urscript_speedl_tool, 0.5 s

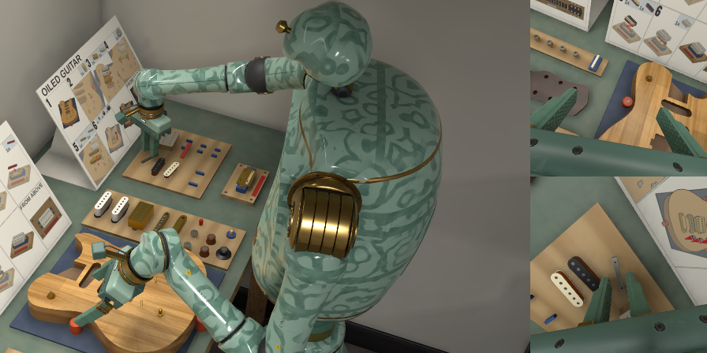R -165 1308 1637, 0 100 0, -75 0 66, 21. L -210 1186 1007, -65 76 7, 11 1 99, 110. Base. Camera 1341, 7 64 77, 99 -11 0

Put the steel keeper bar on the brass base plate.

speedl(in_tool([-0.001, 0.000, 0.030, -0.01, -0.01, 0.00]), a=5) # right
rq_move(215) # right
speedl(in_tool([0.000, 0.000, 0.000, 0.00, 0.00, 0.00]), a=5) # left
rq_move(0) # left
set_base([0.000, 0.000, 0.000])
